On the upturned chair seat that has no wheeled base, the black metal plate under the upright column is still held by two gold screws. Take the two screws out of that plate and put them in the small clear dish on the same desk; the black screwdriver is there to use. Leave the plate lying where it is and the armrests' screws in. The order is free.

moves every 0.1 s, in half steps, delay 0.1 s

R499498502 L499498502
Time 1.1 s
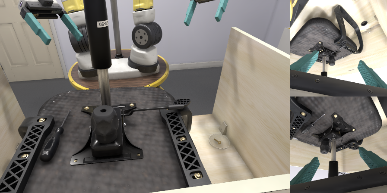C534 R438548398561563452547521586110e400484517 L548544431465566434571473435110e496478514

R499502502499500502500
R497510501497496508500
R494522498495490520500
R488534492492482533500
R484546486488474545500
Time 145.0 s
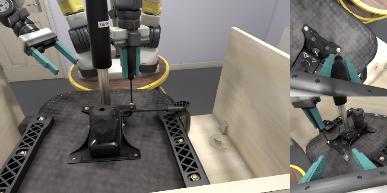C534 R433572399573557463455500411074e398481494 L487577392497600493585506552027e514481476

L498502499504396508500
L498502499503394510500
L500502500501392509500
L500502500502392507500
L500502500502392507500
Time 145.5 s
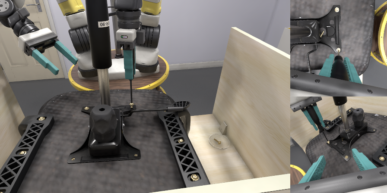C534 R433571399573557463455500411074e398481494 L487577392497600494505506600027e513481476

L501502498502392507500
L501502498502392507500
L503502499502392507500e487498500
L502502501502392507500
L502502501500392506500
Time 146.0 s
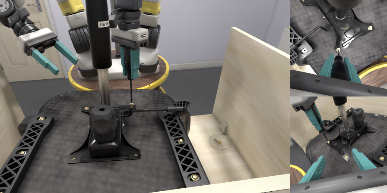C534 R433572399573557463455500411074e398481494 L487577392497600494419501558027e511481476

L504502501502392507500
L504502501502392507500
L504502501502392507500
L503502503502392507500
L503502503502392507500
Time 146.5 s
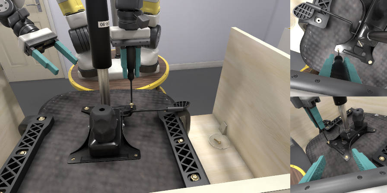C534 R433572399573557463455500411074e398481494 L487577392496600494407494463027e509480477

L503502503502394505500
L503502503502394505500
L503502503502392507500
L501502503502392507500
L501502503504396506500
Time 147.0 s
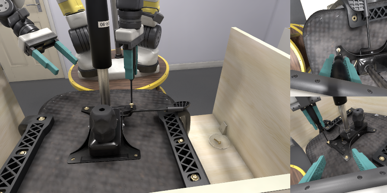C534 R433572399573557463455500411074e398481494 L487577392496600493481493402027e509480478

L501502503502414505500
L501502504501436504500
L501502504499464502500
hold
hold
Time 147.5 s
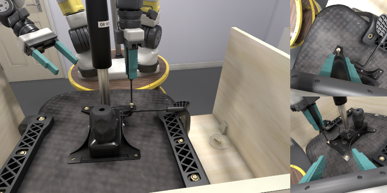C534 R433572399573557463455500411074e398481494 L487577392497600493538495408027e508480478

L501496503500498500500
L501492503500502500500
L501490503501522498500
L501492503499548497500
L502496501498574495500
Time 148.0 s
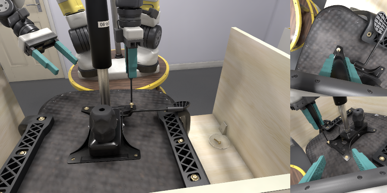C534 R433572399573557463455500411074e398481494 L487576392497600494527495404027e508480478

L502498501496594494500
L500498500496604494500
L500498500496606492500
L499498502496604492500
L499498502498604493500
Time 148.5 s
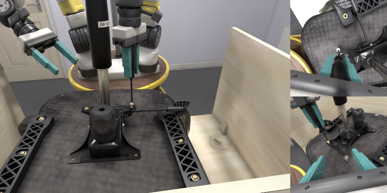C534 R433572399573557463455500411074e398481494 L487575392497600493441493420027e509480478

L502498501498606493500
L500500500496606492500
L499498502496606494500
L499498504496606494500
L499498504496606492500
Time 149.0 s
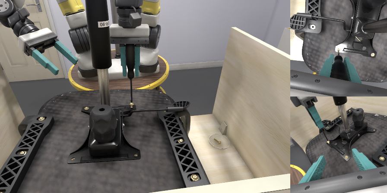C534 R433572399573557463455500411074e398481494 L487575391497600493400497506027e510480477

L499498504496606492500
L499498502496606492500
L499498502496606492500
L499498504498606493500
L501498504498606495500
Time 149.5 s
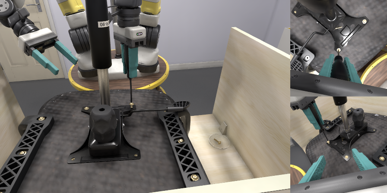C534 R433572399573557463455500411074e398481494 L486575392497600493451504587027e511480477

L501500504496606494500
L501500504496606494500
L501498504496606492500
L501498503496606492500
L501498503496604494500
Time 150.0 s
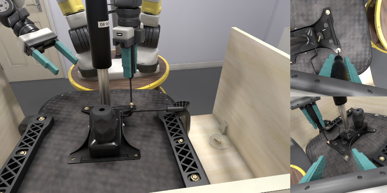C534 R433572399573557463455500411074e398481494 L486576392497600494547507588027e512480477

L502498505496602494500
L502498505496584494500
L501498503497562497500
L501500503499534497500
hold
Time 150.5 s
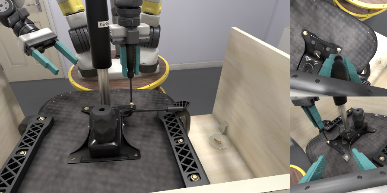C534 R433572399573557463455500411074e398481494 L487576392497600493595505531027e514480477

L499504502500502500500
L500508500500496500500
L499506502501476503500
L499502502501452504500
L499502502502426507500
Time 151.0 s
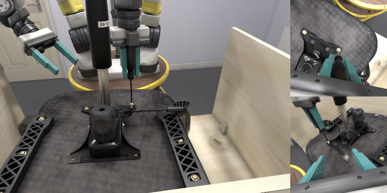C534 R433572399573557463455500411074e398481494 L487577392497600494591505541027e513481476

L498502499502404507500
L498500499504396508500
L498500499502394507500
L500502500501392509500
L500500500501392509500
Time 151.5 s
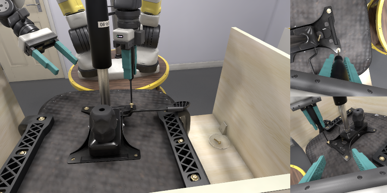C534 R433572399573557463455500411074e398481494 L486577392498600494525506597027e512481476

L501500498501392509500
L501502498502394507500
L501502498502394507500
L502500501502392507500
L502502501502392507500
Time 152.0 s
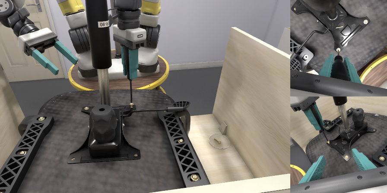C534 R433572399573557463455500411074e398481494 L487577392497600494432502573027e511481476

L502502501502392507500
L502502501502394507500
L504502501502394507500
L504502501502394507500
L503502503502394507500
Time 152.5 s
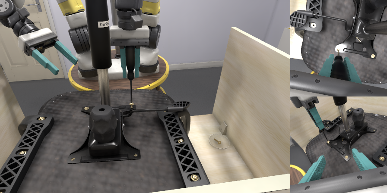C534 R433572399573557463455500411074e398481494 L487577391497600494402496482027e510480476

L503502503502394507500
L503502503502394505500
L503502503502394505500
L503502503502394505500
L502502505502394507500
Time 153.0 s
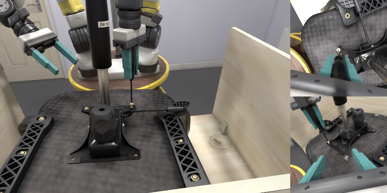C534 R433572399573557463455500411074e398481494 L487577392497600494471493404027e509480477

L501502504502396507500
L501502504502414505500
L501502503503438503500
L501502503501466503500
hold
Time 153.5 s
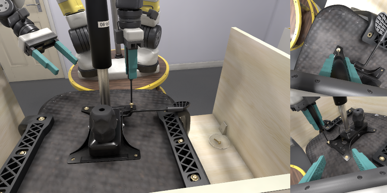C534 R433572399573557463455500411074e398481494 L487577392497600493537495407027e508480478

L501502503500498500500
hold
hold
L501496503
L501492503500504500500
L501490503498524499500
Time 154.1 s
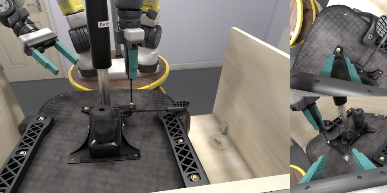C534 R433572399573557463455500411074e398481494 L487577392497600493539495408027e508480478

L501492503497548497500
L501496503498574495500
L502498501498596493500
L502498501496604492500
L499498502496604494500
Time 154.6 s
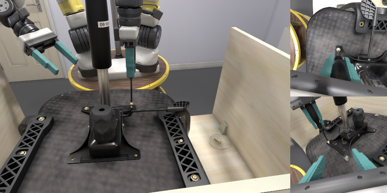C534 R433572399573557463455500411074e398481494 L487575392497600493487493401027e509480478

L499498502498604495500
L500498500498606493500e494500494
L500498500496606492500
L499498502496606492500
L501498503496606494500
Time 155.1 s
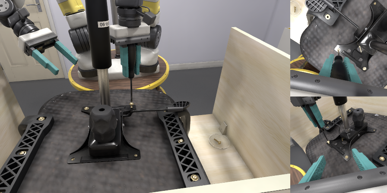C534 R433572399573557463455500411074e398481494 L487575391497600494410494457027e509480477

L499498502496606494500
L499498502496606492500
L499500502496606492500
L499500504496606492500
L499498504496606494500
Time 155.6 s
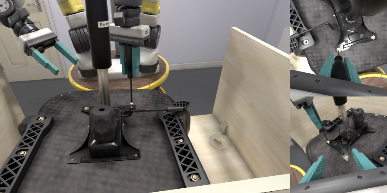C534 R433572399573557463455500411074e398481494 L487575391497600493415501553027e510480477

L499498504496606494500
L499498504496606492500
L501498504496606492500
L501498503496606492500
L501498504496606494500
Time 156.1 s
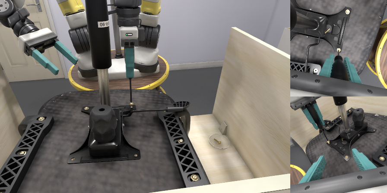C534 R433572399573557463455500411074e398481494 L486575392497600493499507600027e511480477

L501498504496604494500
L501498504496604492500
L503498503496602492500
L503498503498586495500
L501498503497562497500
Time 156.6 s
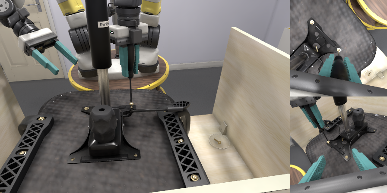C534 R433572399573557463455500411074e398481494 L486575392497600493583506556027e513480477

L499500502499534497500
L501502503
L501506503
L501508503499496502500
L499506502499476502500
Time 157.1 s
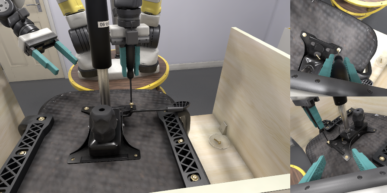C534 R433572399573557463455500411074e398481494 L487576392497600494596505529027e513481477

L497502501501452504500
L498502499502426505500
L498502499502404507500
L498502499501394509500
L500502500501394509500
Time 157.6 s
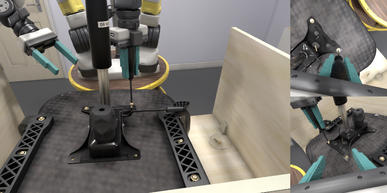C534 R433572399573557463455500411074e398481494 L486577392498600494568506573027e512481476

L500502500501394509500
L501502498502392507500
L501500498502392507500
L501500498502392507500
L500502500502392507500
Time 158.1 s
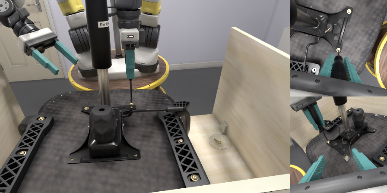C534 R433572399573557463455500411074e398481494 L486577392497600494475505597027e511480476

L502502501502392507500
L502502501502392507500
L502502501502392507500
L502502501502394507500
L504502501502392507500
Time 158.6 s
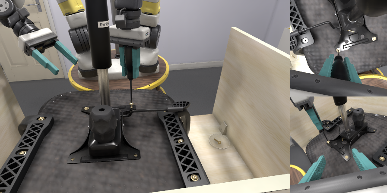C534 R433572399573557463455500411074e398481494 L487576391497600494405499531027e510480476

L504502501502392507500
L503502503502392507500
L503502503502392505500
L501502503502394505500
L503502503502394505500
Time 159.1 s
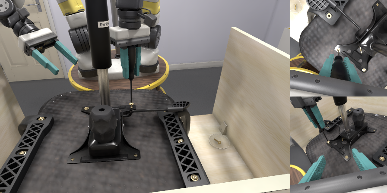C534 R433572399573557463455500411074e398481494 L487576392496600494423493437027e509480477

L502502505502392507500
L502502505502392507500
L501502504502396505500
L501502504502414505500
L501502503502436505500
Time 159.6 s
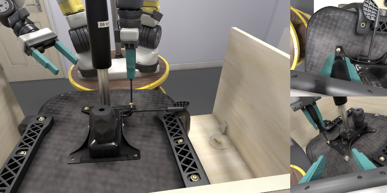C534 R433572399573557463455500411074e398481494 L487576392497600493510494401027e508480478

L501502503501464503500
hold
hold
L501502504
hold
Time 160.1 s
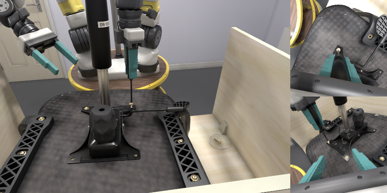C534 R433572399573557463455500411074e398481494 L487576392497600493539495408027e508480478

hold
hold
L502502505
L502502507
hold
hold
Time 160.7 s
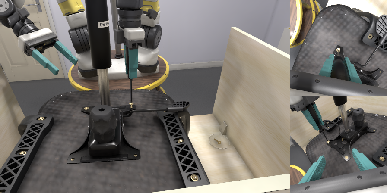C534 R433572399573557463455500411074e398481494 L487576392496600492539494408027e508480479

hold
L501496503
L499492502503504499500
L500492500501522498500
L502494501499546497500
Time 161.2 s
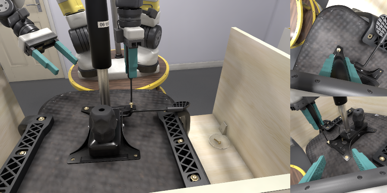C534 R433572399573557463455500411074e398481494 L487576392497600493536495407027e508480478

L502494501498574495500
L502496501496596494500
L500498500496604494500
L500498500496606492500
L500498500496606492500
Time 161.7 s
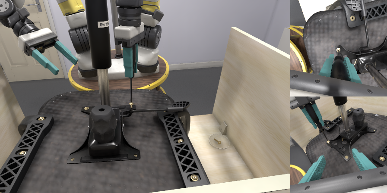C534 R433572399573557463455500411074e398481494 L487575392497600493458492410027e509480478

L499498502498608493500
L499498502498608493500
L499498502496606494500
L499498502496606494500
L499498502496608492500
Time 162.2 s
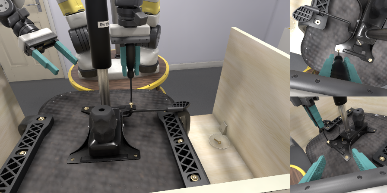C534 R433572399573557463455500411074e398481494 L487575391496600493401496487027e510480477

L499500502496608492500
L499498502496606494500
L499498504496606494500
L499498504496604492500
L499498504496586494500
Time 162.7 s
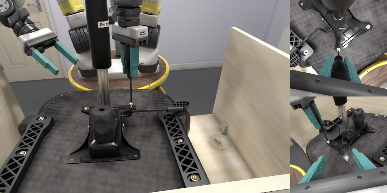C534 R433572399573557463455500411074e398481494 L486575392497600493436503577027e511480477

L501498503497562497500e494500498
L501500503499534497500
hold
L501506503
L501508503500496500500
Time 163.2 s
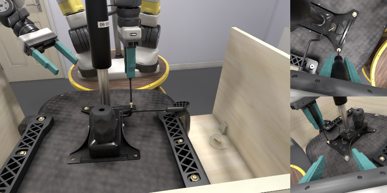C534 R433572399573557463455500411074e398481494 L486575392497600493471506595027e511480477

L501508503501478503500
L502508501503452503500
L502508501502424505500
L502508501502402505500
L502508501502392507500
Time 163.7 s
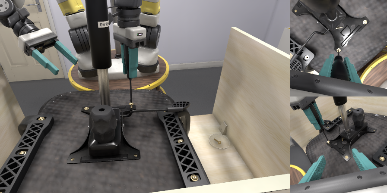C534 R433572399573557463455500411074e398481494 L486576391497600493434503575027e510480477

L504508501504392508500
L504508501504392508500
L503508503502390505500
L503508503502390505500
L505508504504392508500
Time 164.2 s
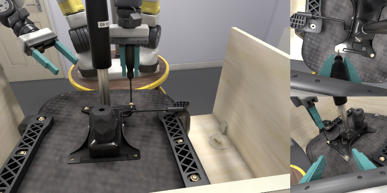C534 R433572399573557463455500411074e398481494 L487576391497600493401496484027e509480477

L505508504504392508500
L502508505504390506500
L502508505504390506500
L502508505504392506500
L502508505504392506500
